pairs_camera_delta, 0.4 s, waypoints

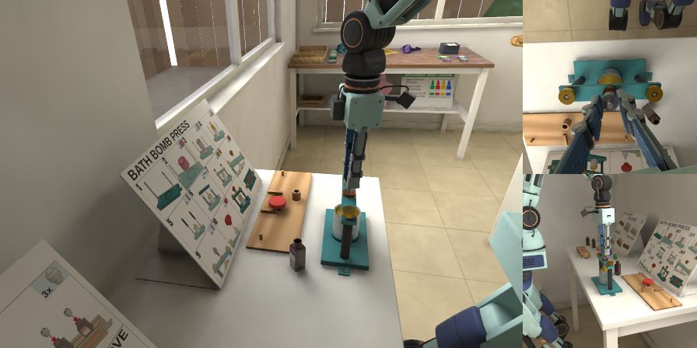R 190 1 685, 4 86 51, 1 51 -86, 24. Base. Camera 533, -5 -86 -50

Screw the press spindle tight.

position x=+0 y=+6 z=+3 rotation rx=+1.6 ry=+33.0 rz=+19.1 grip=-24 | base forward=+0 left=+0 turn_left=+0.0
